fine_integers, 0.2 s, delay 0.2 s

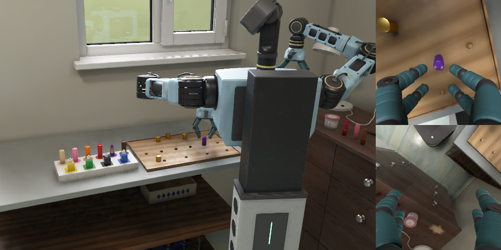R 422 -241 1121, 0 0 -100, 57 82 0, 112, tips 19 -66 131, 19 66 131, -19 66 131, -19 -66 131. L 464 121 852, 0 0 -100, -13 -99 0, 33, tips 19 24 131, 19 -25 131, -19 -24 131, -19 24 132. Base. Camera -1201 407 1552, 92 -12 -36, -11 -99 3
42220,-24073,112105,-9452,-29926,22,11170,1860,-6587,13115,1857,6571,13121,-1857,6571,13121,-1857,-6572,13120,46405,12093,85182,-31311,2091,73,3278,1851,2435,13145,1857,-2462,13089,-1857,-2412,13135,-1857,2403,13158,0,0,0

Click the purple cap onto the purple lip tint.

42234,-24083,112095,-9452,-29929,33,11170,1860,-6583,13117,1857,6567,13123,-1857,6567,13123,-1857,-6567,13123,46354,12061,83411,-31312,2091,76,1710,1851,1535,12845,1857,-1262,12789,-1857,-1112,12735,-1857,1003,12758,-9,6,-1
